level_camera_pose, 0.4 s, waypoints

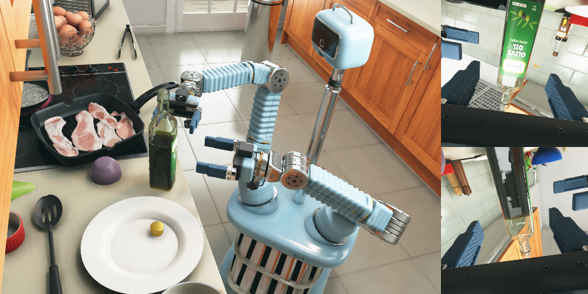R -67 637 886, -17 0 -99, 99 -1 -17, 94. L 24 633 766, -99 0 17, -17 0 -99, 94. Camera 1670, 6 62 78, 100 -10 0
R483659472483500401599499483094 L506658441401500517483500401094

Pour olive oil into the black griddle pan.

R483659471 L506658442
